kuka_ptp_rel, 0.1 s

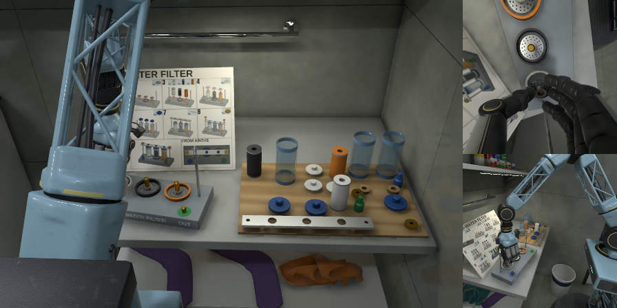R joints 15 35 34 113 -24 41 -123, 635 140 92, -4 5 -100, -91 40 6, 24, tips 0 -21 174, 30 16 176, 0 27 179, -30 16 176. Torso joints 466. Base. Camera -258 -245 780, 81 7 -58, 6 -100 -3

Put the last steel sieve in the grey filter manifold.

PTP_REL {A1 -0.27, A2 0.47, A3 -0.33, A4 0.06, A5 -0.38, A6 -0.53, A7 0.28}
GRIP(8.3)
